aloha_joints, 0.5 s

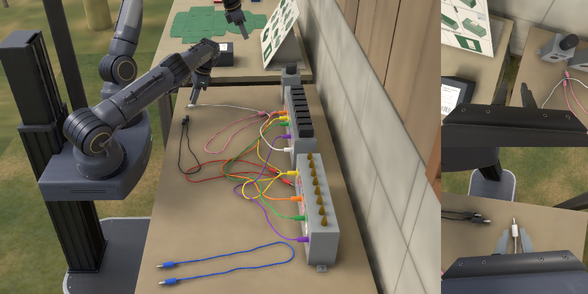R joints -47 92 37 35 -33 90 -123, 312 310 837, -33 -8 -94, -23 97 0, 22. L joints 45 23 28 73 -28 61 -6, 527 497 1030, 34 6 -94, 18 -98 0, 27. Torso joints 480. Base. Camera 509 -1261 1741, -5 81 -59, 100 3 -4
[0.778, 0.401, 0.483, 1.270, -0.482, 1.059, -0.113, 0.25, -0.816, 1.608, 0.642, 0.611, -0.580, 1.578, -2.138, 0.20, 0.480, 0.000, 0.000, 0.000]

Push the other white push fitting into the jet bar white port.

[0.778, 0.401, 0.483, 1.270, -0.482, 1.059, -0.113, 0.25, -0.809, 1.636, 0.633, 0.619, -0.586, 1.541, -2.144, 0.20, 0.480, 0.000, 0.000, 0.000]
